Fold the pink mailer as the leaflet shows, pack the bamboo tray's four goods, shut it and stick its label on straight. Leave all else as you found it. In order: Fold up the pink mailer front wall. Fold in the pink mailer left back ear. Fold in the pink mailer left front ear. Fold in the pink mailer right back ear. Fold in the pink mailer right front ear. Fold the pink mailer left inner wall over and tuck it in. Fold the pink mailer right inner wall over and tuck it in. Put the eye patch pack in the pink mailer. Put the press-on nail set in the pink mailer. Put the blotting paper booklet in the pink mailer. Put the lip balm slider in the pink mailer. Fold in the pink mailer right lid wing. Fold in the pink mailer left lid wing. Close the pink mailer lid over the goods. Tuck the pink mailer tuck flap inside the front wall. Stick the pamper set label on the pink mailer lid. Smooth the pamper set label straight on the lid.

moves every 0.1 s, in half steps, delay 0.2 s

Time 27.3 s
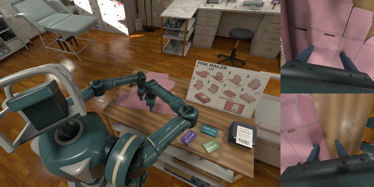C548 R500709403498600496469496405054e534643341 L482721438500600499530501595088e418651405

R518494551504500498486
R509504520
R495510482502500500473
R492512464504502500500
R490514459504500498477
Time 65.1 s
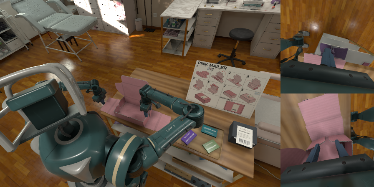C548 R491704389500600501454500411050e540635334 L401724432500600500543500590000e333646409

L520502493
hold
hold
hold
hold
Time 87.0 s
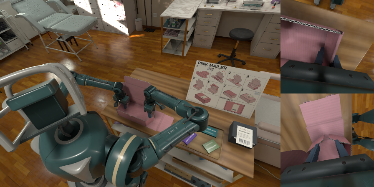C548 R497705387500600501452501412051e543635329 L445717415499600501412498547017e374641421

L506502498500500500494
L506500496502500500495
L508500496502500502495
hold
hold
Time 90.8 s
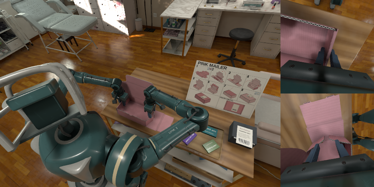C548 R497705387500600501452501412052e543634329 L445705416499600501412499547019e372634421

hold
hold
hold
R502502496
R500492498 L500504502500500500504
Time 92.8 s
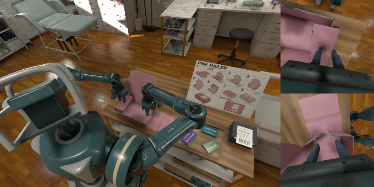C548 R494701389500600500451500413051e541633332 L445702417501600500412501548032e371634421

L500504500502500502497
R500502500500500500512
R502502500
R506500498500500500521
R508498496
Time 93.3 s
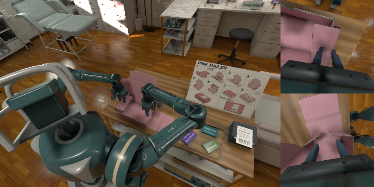C548 R494701389500600500451500413064e541633332 L445702417500600501412500547029e371634421

R508498494500500500517
R508500494
R508500496500500500517
R508500496
R508500496
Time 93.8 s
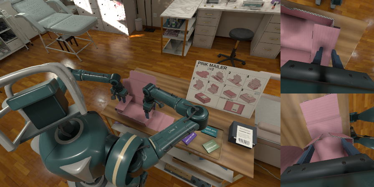C548 R496701388500600500451500413098e543633330 L445702417500600501412500547029e371634421

R506508498
R502516498498500500486
R498518500
R496514506500500500472
R494514506
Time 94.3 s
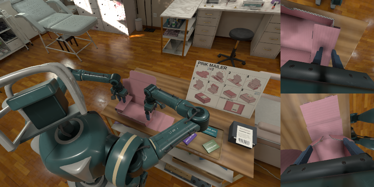C548 R497703387500600500451500413093e543634329 L445702417500600501412500547029e371634421

R494516506500500500479
R494516506
R494516504500500500489
R496516502
R498516500
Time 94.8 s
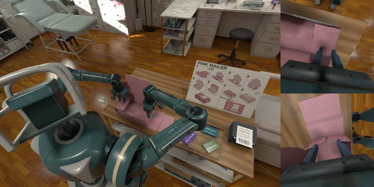C548 R496704389500600501450501413056e542635331 L445702417500600501412500548029e371634421

R498516500498500502500 L500500502
hold
hold
L496502504496502498515
L492504508494502494524
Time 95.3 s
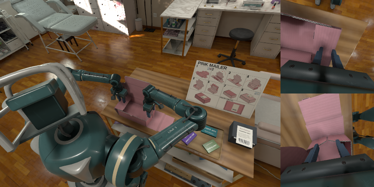C548 R496704389501600501450501413055e542635331 L445702417500600501412500548029e371634421

L492506508493502488500
L494508506489502483500
L498510502485500477500
L502512500483500473500
L516510505491500478500
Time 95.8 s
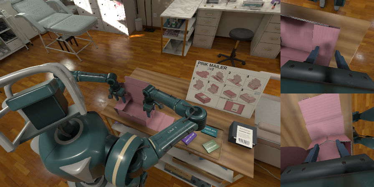C548 R496704389501600501450501413055e542635331 L443703418511599494414512549053e365636421

R498516500 L530506509501498484500e500502500
L538504510505496488500e512498503
L538504512507496488503
L534506512509496486500
L530512511513496487500
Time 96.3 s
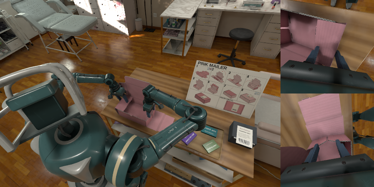C548 R496705389501600501450501413055e542635331 L449705419527596491416528546053e360639420

L522520509519494489500
L514528509526492491487
L506530508532492495500
L498528506532492499500
L500516502522496501500
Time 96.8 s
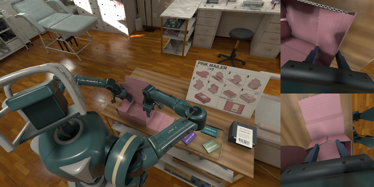C548 R496704389500600501450501413055e542635331 L453709422536593511416527547052e361642420

hold
hold
L502504500498500500497
L502504500498500500496
hold
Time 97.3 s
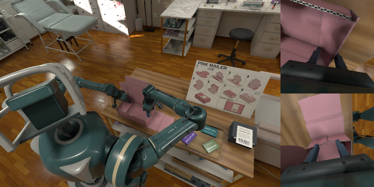C548 R495704389500600501450501413055e542635331 L453712423534591524414520548041e362643420

L504504500498500498503
hold
hold
hold
L502510502512498507500
L500516502524498511489
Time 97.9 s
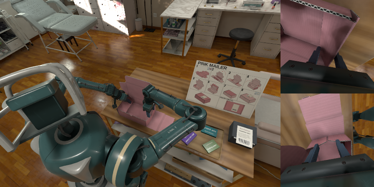C548 R495704389500600501450501413055e542635331 L453712423535591524415520548044e362643420

L498520504527498513500
L496520504526500511490e534502502
L496516504520500507490e520502501
L492512504512500501481
L492510504
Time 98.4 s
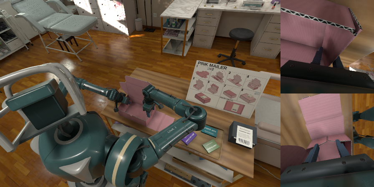C548 R495704389500600501450501413055e542635331 L452715424526587543413502549026e370644420

L494508504500500498500
L496506502
L496506502
hold
L498506502498500502494
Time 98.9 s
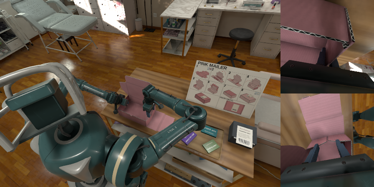C548 R495704389500600501450501413055e542635331 L450716425527584547413501549012e368645420

L498506502498500502494
L498506500498500502495
L498504500498500502495
hold
L500504500
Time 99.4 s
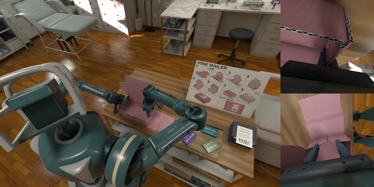C548 R495704389500600501450501413055e542635331 L450716425526584547413500549009e368645420

hold
hold
hold
L500504500498500500508
hold
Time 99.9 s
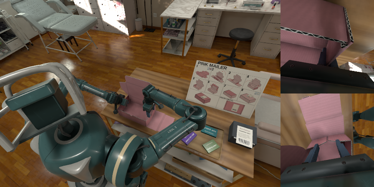C548 R495704389500600501450501413055e542635331 L450716425526584547413500549008e368645420

L500508500
L500514500
L500518500
L500522500
L500526500496500502508
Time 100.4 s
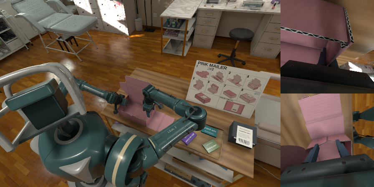C548 R495704389500600501450501413055e542635331 L450716425526584547413500549009e368645420

L500528500
L500528500
L500528500
L500528500
hold
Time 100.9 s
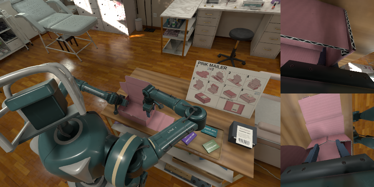C548 R495704389500600501450501413055e542635331 L450718425526585546412500548009e368646420

hold
hold
hold
R500514496
R500512496496500500507
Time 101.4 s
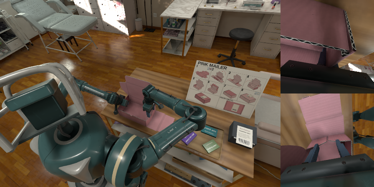C548 R495704389500600501450501413055e542635331 L450718425525585546412500548009e368647420

R500510496
R500508496
R500508496
R500506496
hold
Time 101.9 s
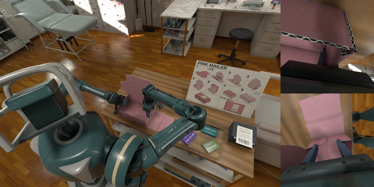C548 R495704389501600501450501413062e541635332 L450719425525586545412500548010e369647420

hold
hold
hold
hold
R498504502 L502520502502502498490
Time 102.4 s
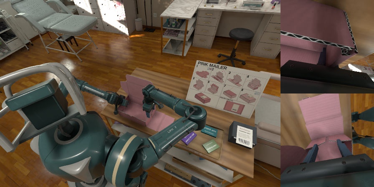C548 R495704389500600500450500413062e542635331 L450719425525586545412500548009e369647420

R496500502500500502493 L502518502
R508480496 L502516502
R529462485500500500485
R551472472e526478449 L500514502
R568494463500500500481
R574506459
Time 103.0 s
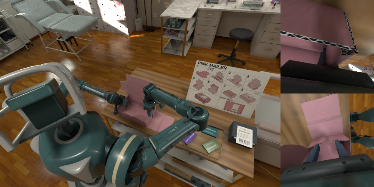C548 R498700387500600500450500413046e543633329 L450719425525586545413500549009e368647420

R574508457498500500481
R574514457
R574522457500500500481
R572528459e513504437
R566530463
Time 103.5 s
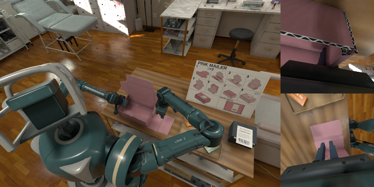C548 R519700375500600500450500413010e551633307 L450719425525586545413500549009e368647420

R541520478
R514510493
hold
hold
hold
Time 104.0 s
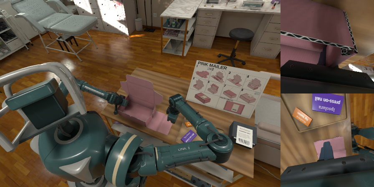C548 R530705369500600500450500413000e552634299 L450719425525586545413500549009e368646420

hold
hold
R500500502
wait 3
R504540494
R510574490498502500500
R510574490
R504552496
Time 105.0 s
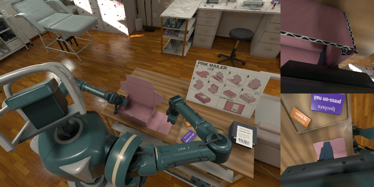C548 R530711368500600500450500413000e552635299 L450719425525586545413500549009e368646420

R500534498
R500524500
R500514502
hold
hold
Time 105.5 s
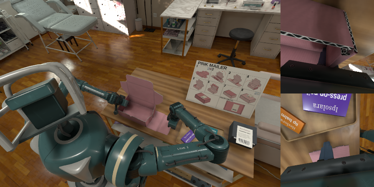C548 R531721367500600500449500414000e552640300 L450719425525586545413500549009e368646420

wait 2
R488506509
R477502515
R477502515
R488502509502500502500
R490502508
hold
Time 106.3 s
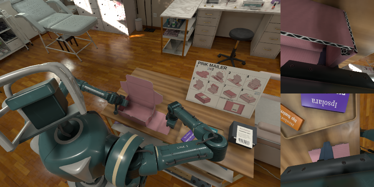C548 R529721368501600499449500414000e552640303 L450719425525586545413500549009e368646420

R490500508
R490492508
R490480508e502484498
R488466509 L502514502
R485464511504498506500
R481476513515500527500
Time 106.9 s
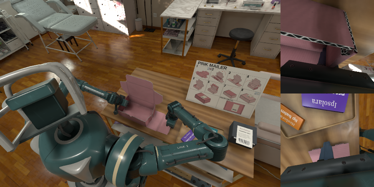C548 R529719368501600499449500414000e552638302 L450719425525586545413500549009e368646420

R479492513528500547500
R477502513535500560500
R477502513535500560500
R469500521535500558500
R457496530532504551500
